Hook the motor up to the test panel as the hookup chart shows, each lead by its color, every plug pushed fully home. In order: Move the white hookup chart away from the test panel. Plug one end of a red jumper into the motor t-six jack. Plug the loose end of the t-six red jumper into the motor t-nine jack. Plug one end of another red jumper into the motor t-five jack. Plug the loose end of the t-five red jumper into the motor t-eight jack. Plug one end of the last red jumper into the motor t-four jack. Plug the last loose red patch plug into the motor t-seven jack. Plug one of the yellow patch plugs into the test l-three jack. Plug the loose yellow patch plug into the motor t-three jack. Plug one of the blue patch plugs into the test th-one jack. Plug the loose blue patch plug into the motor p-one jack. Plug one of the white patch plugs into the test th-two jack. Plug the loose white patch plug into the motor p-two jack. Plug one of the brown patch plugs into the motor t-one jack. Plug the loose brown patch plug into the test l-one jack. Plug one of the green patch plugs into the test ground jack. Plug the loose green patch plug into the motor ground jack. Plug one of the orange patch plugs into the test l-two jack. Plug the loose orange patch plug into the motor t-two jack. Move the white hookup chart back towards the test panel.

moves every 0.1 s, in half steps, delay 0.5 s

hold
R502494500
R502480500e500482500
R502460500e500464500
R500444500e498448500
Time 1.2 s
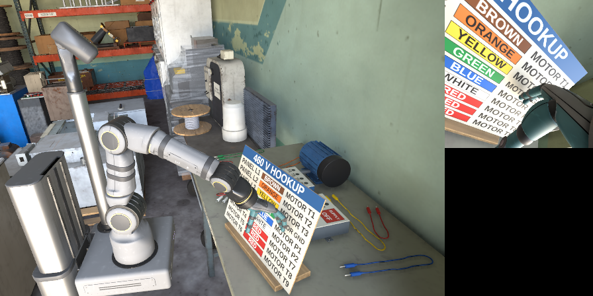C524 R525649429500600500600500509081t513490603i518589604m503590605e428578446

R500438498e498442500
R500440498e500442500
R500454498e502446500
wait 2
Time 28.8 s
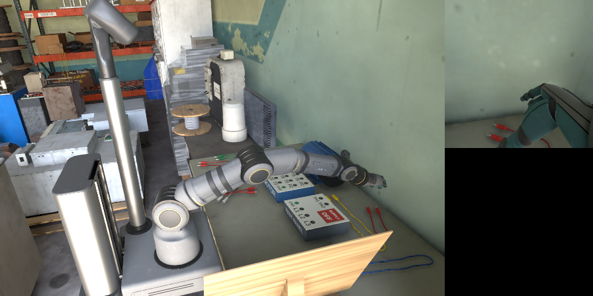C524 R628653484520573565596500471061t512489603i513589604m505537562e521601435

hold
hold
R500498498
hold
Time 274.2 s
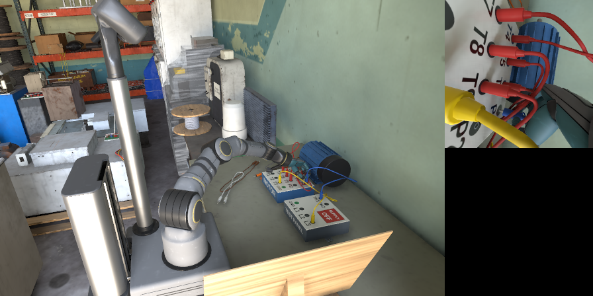C524 R585674539554567449572494569001t513529590i515547592m506538553e491615490

hold
R498520498
R500512500
R500510500
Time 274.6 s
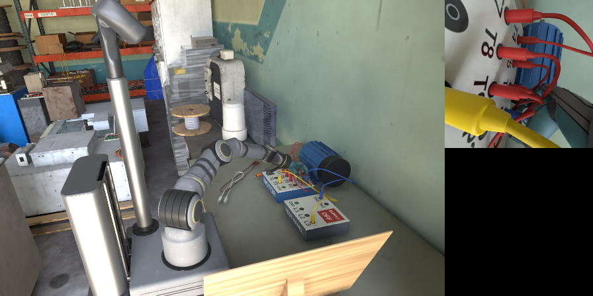C524 R585676539554567450572494569001t511529590i515547592m506538553e491617490

hold
hold
hold
hold
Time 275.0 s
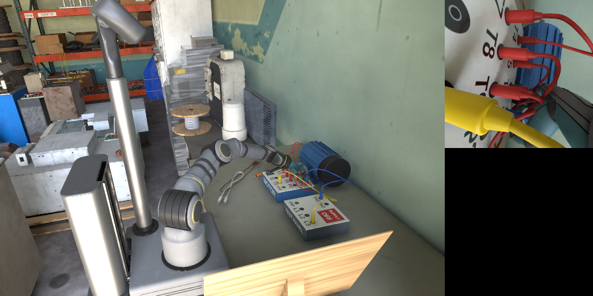C524 R585676539554568450572494569001t511530590i515547593m506538553e491617490

hold
R500506500t507522486
R500502500t505515497i502485494m500499502
R500500500t503494510i498509510m500498506
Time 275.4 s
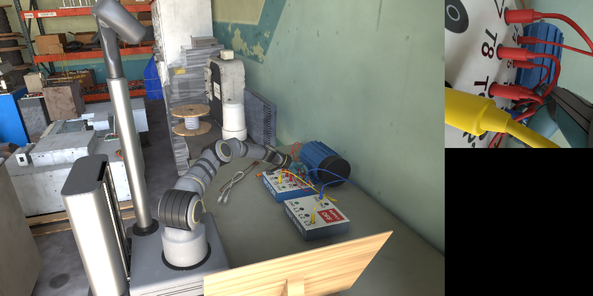C524 R585676539554568449572494569001t511529590i515547593m506538553e492617490

Rt500476513i497529512m499499506
Rt500469510i497532508m499499507
R500502498t500468504i498534501m499501507
R494500502t501474499i499523497m500500505
R490496507t501480497i500515497m500501505
R481482515t501485497i500502500
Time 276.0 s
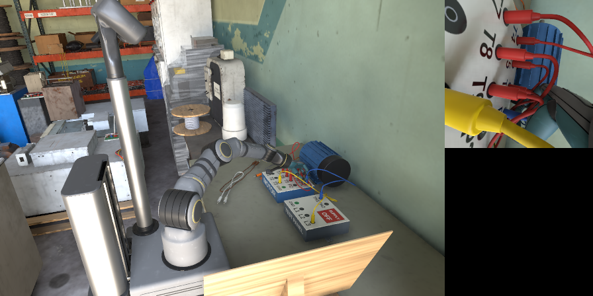C524 R585676539554567449572495569003t513527596i515550599m506536556e492616490

R473462522i500492502
R464436528502496500500t501498499i500489502
R458416528504488504500t501503500i501489501m500500499
R449392519509474510500t501506501m500500498
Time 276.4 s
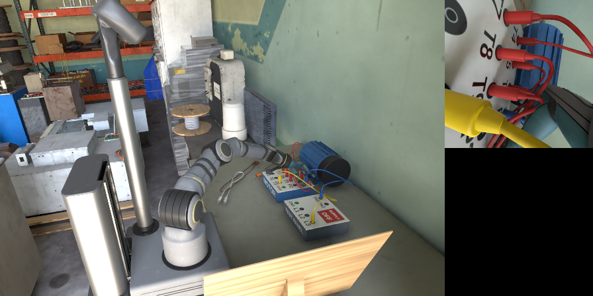C524 R585676540554567449572495569054t513497604i512589603m505537563e491616490

R444376505513460517500t499510502i500499500m500500497
R438360493516446527500t501510502
R433352484518434535500
R429346480518426539500t501504501i500501500
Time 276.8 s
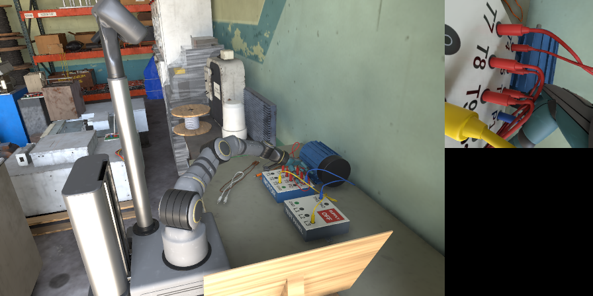C524 R581670543554568450572495570062t513485601i512583604m505537566e489612490

R425342480516420541500
R415352481512418541500
R399372480508416542500t498500500
R379406477504416544500
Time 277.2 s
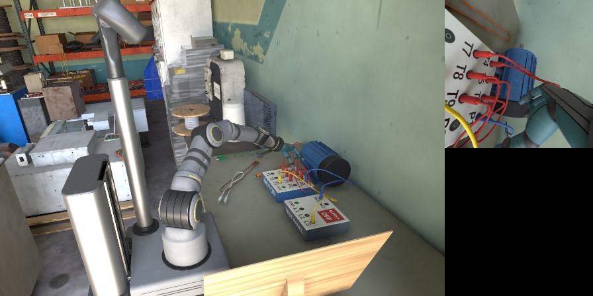C524 R573653545556575465557496582051t514495603i513580604m505537563e485589479

R360440474501416546500
R348470472497416546500
R346494473493416546500
R356522476487416547500
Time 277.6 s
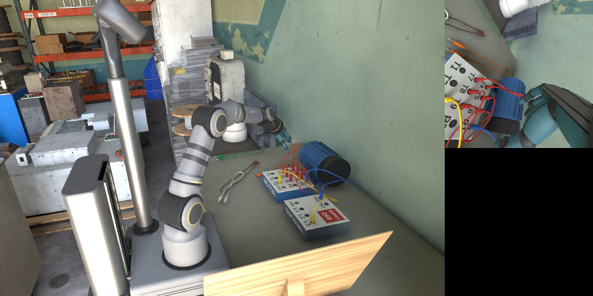C524 R561632542546588491522498598049t514498604i513581604m505537563e491574456

R373552477481418545500
R395588482476418541500
R413616485472418540500
R427640490468420536500
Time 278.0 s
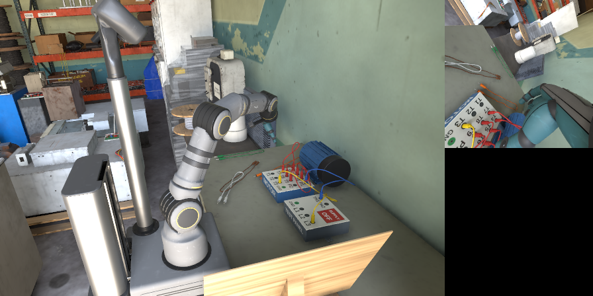C524 R540624539526596506480499598048t513498604i513581604m505537563e492571447

R435652492464420532500
R440660493461422526500
R442660493461424522500
R448654493465434516500
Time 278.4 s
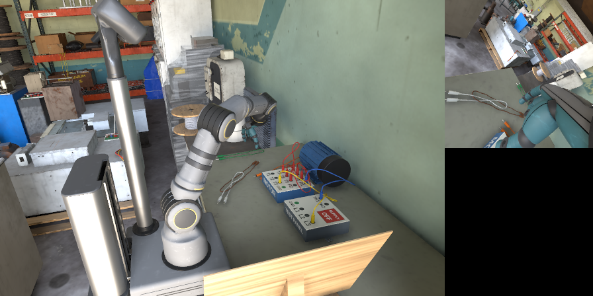C524 R520632536503600503442500581048t512498604i513581604m505537563e499576450

R456642494470446510500
R470620494480462505500
R482598495488476503500
R492570496
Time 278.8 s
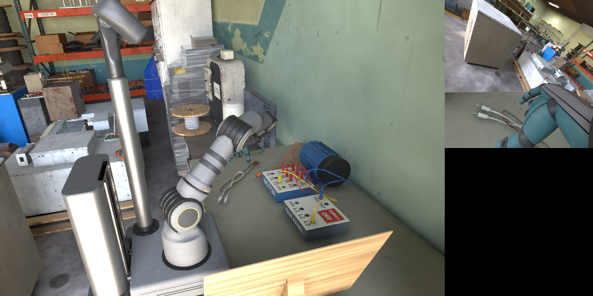C524 R510654535490598483414500550048t512498604i513581604m505537563e509593465

R496548496
R498526498
hold
hold
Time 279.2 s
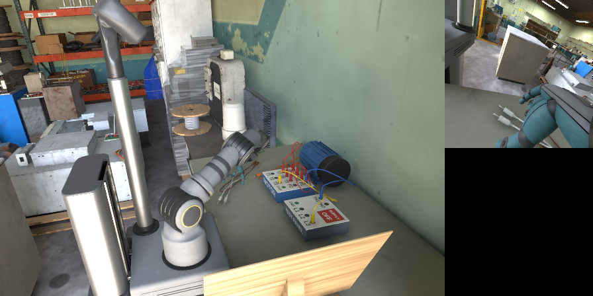C524 R503675534491593465403500524048t512498604i513581604m505537563e509610477

hold
R502500498
hold
hold
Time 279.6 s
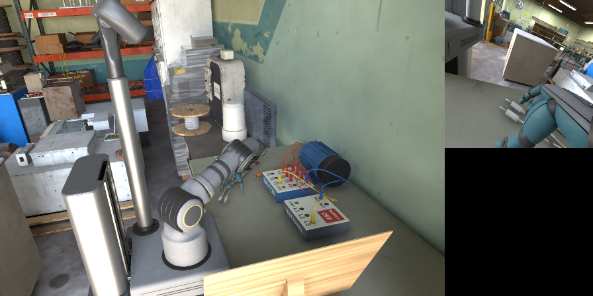C524 R502683534492593463402500521048t512498604i513581604m505537563e508614479

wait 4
R502508502
R502518506
R503530510
R503538510
R502536506
R500530502
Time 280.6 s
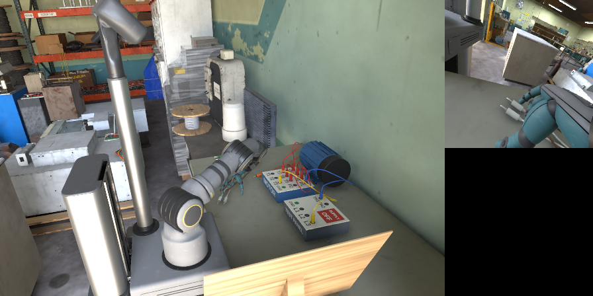C524 R503683534492593464402500521048t512498604i513581604m505537563e508614479

R492518502
R482510503
R474504503
R468500504
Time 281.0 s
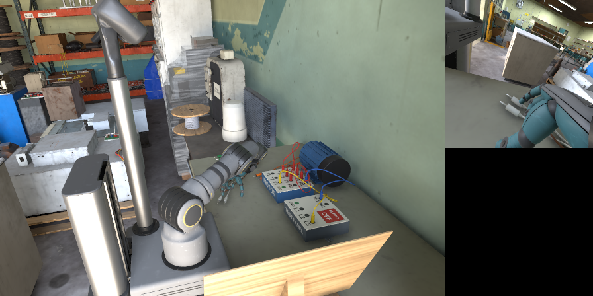C524 R503688535492593463402500521048t512498604i513581604m505537563e508619481

R466498504
R468498506
R476498503
hold
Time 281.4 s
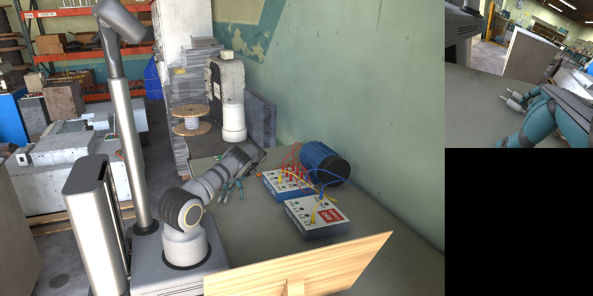C524 R501691536492593463402500521048t512498604i513581604m505537563e507620481

hold
hold
hold
hold
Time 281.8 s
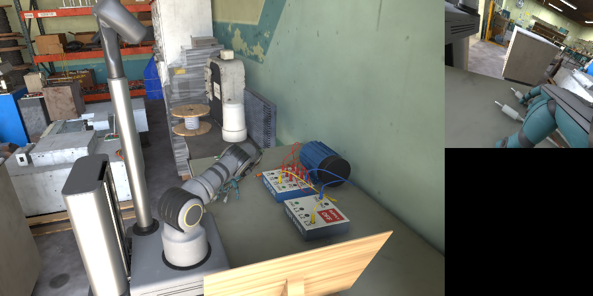C524 R497691537492593463402500521048t512498604i513581604m505537563e506619482

Rt500502498i500497497
R500500498t500506494i500491490
Rt500512487i500488488
Rt500511488i500490490
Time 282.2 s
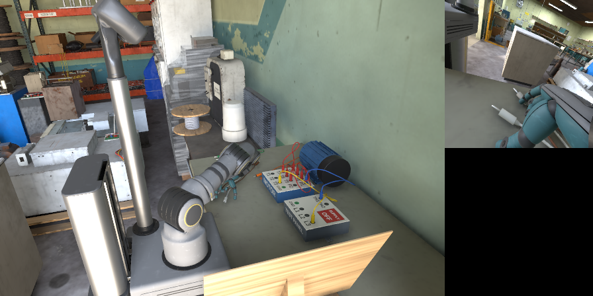C524 R495691537492593463402500521048t512498604i513581604m505537563e506618482

Rt501510492i501491496
Rt501508497i501491499
R502500500i501495500
Ri500495500
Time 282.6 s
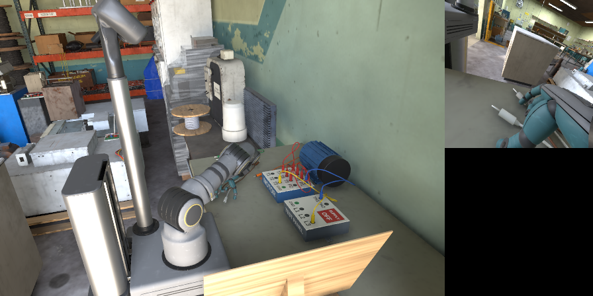C524 R495691537492593464402500521044t513500602i513576601m505537563e506618482

Ri500497500
Rt500501500
Rt500502500
hold
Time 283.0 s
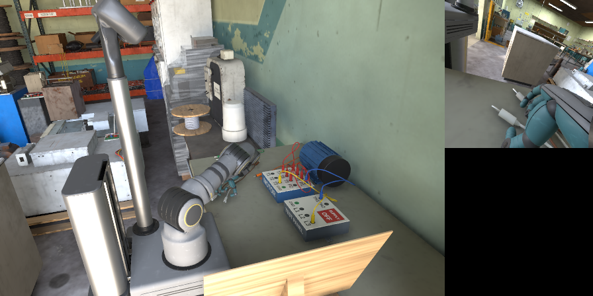C524 R495691537492593464402500521022t514514591i514562592m505537563e506618482

Rt500503499i501496498m500500499
Rt500502500i500500499m500499500
Rt500502499i500498499
R500500496t500501500i499502501
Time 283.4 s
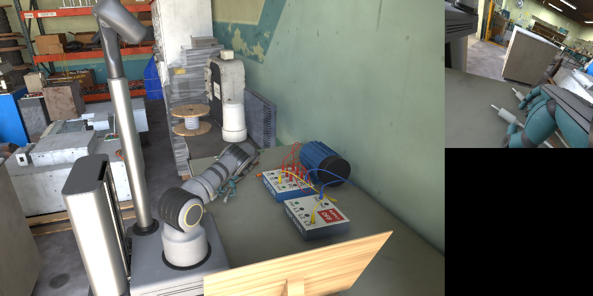C524 R495691537492593464402500521018t514517591i514558592m505537562e506619482

R500504496i500501501
R500510496
R500516496
R500520494
R500520494
